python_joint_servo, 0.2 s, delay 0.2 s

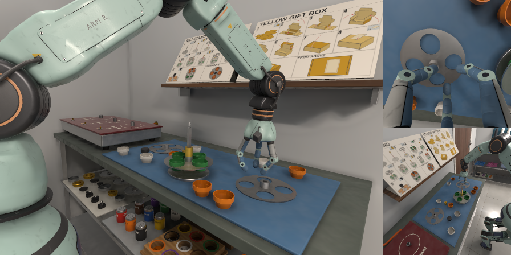R joints 20 35 86 9 52 -106, 510 -178 71, 0 6 -100, 16 99 6, 42, tips 0 -29 147, 26 15 147, -25 15 147. Torso joints 230. Base. Camera -63 -448 291, 72 68 -17, 69 -72 2
arm.servo_j([0.352, 0.613, 1.496, 0.148, 0.899, -1.856])
arm.gripper.move(0.042)
arm.move_thumb(0.000, -0.029, 0.147)
arm.move_index(0.026, 0.015, 0.147)
arm.move_middle(-0.025, 0.015, 0.147)
torso.move(0.230)
base.move(0.000, 0.000, 0.000)

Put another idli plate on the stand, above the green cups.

arm.servo_j([0.368, 0.676, 1.423, 0.085, 0.887, -1.815])
arm.move_thumb(0.000, -0.029, 0.146)
arm.move_index(0.025, 0.015, 0.147)
arm.move_middle(-0.026, 0.015, 0.146)
